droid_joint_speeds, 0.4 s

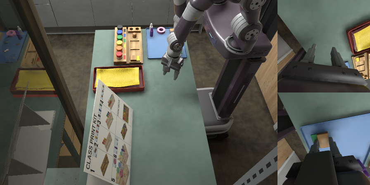R joints -23 33 53 105 0 -12 -63, 272 -99 33, 0 0 -100, 100 -7 0, 36. L joints 6 14 42 103 0 22 -135, 379 222 170, -1 0 -100, 78 -63 -1, 50. Torso joints 797. Base. Camera 620 1000 1120, -6 -58 -81, -99 10 0

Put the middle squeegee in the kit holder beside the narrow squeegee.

[0.08, -0.21, -0.16, 0.12, -0.04, 0.25, -0.04, 0.69, 0.00, 0.01, 0.02, -0.02, 0.00, -0.01, 0.00, 0.46, 0.006, 0.000, 0.000, 0.000]
